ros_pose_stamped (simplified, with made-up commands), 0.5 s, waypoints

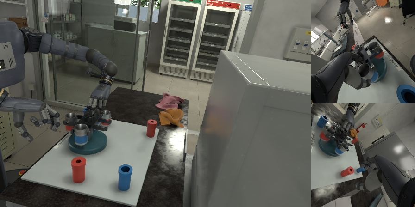R 526 -270 227, 34 6 -94, 53 81 24, 52, tips 15 13 124, 24 80 125, 6 80 125, -10 40 66, -21 39 59. L 518 74 138, -1 -15 -99, -9 98 -15, 54, tips 15 -12 125, 24 -81 125, 6 -80 125, -10 -41 62, -22 -40 55. Camera 935 -724 599, -16 90 -40, 97 23 13
right_pose: {position: {x: 0.5257, y: -0.2695, z: 0.2273}, orientation: {x: 0.298, y: 0.939, z: 0.079, w: 0.155}}
right_gripper: {position: 0.0523}
right_thumb: {thumb_x: 0.0149, thumb_y: 0.0130, thumb_z: 0.1244}
right_index: {index_x: 0.0236, index_y: 0.0803, index_z: 0.1251}
right_middle: {middle_x: 0.0063, middle_y: 0.0805, middle_z: 0.1251}
right_ring: {ring_x: -0.0098, ring_y: 0.0401, ring_z: 0.0661}
right_little: {little_x: -0.0214, little_y: 0.0390, little_z: 0.0594}
left_pose: {position: {x: 0.5177, y: 0.0744, z: 0.1377}, orientation: {x: 0.047, y: -0.996, z: 0.077, w: 0.011}}
left_gripper: {position: 0.0541}
left_thumb: {thumb_x: 0.0148, thumb_y: -0.0116, thumb_z: 0.1246}
left_index: {index_x: 0.0240, index_y: -0.0811, index_z: 0.1253}
left_middle: {middle_x: 0.0062, middle_y: -0.0804, middle_z: 0.1250}
left_ring: {ring_x: -0.0099, ring_y: -0.0407, ring_z: 0.0615}
left_little: {little_x: -0.0217, little_y: -0.0398, little_z: 0.0550}

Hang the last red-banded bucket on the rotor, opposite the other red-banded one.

right_pose: {position: {x: 0.5257, y: -0.2698, z: 0.2277}, orientation: {x: 0.298, y: 0.939, z: 0.079, w: 0.155}}
right_gripper: {position: 0.0529}
right_thumb: {thumb_x: 0.0147, thumb_y: 0.0128, thumb_z: 0.1245}
right_index: {index_x: 0.0236, index_y: 0.0801, index_z: 0.1251}
right_middle: {middle_x: 0.0063, middle_y: 0.0799, middle_z: 0.1249}
right_ring: {ring_x: -0.0098, ring_y: 0.0401, ring_z: 0.0656}
right_little: {little_x: -0.0207, little_y: 0.0391, little_z: 0.0589}
left_pose: {position: {x: 0.5192, y: 0.0901, z: 0.1727}, orientation: {x: 0.209, y: -0.975, z: 0.081, w: 0.004}}
left_gripper: {position: 0.0529}
left_thumb: {thumb_x: 0.0148, thumb_y: -0.0121, thumb_z: 0.1246}
left_index: {index_x: 0.0240, index_y: -0.0809, index_z: 0.1253}
left_middle: {middle_x: 0.0062, middle_y: -0.0799, middle_z: 0.1249}
left_ring: {ring_x: -0.0099, ring_y: -0.0410, ring_z: 0.0653}
left_little: {little_x: -0.0216, little_y: -0.0396, little_z: 0.0583}
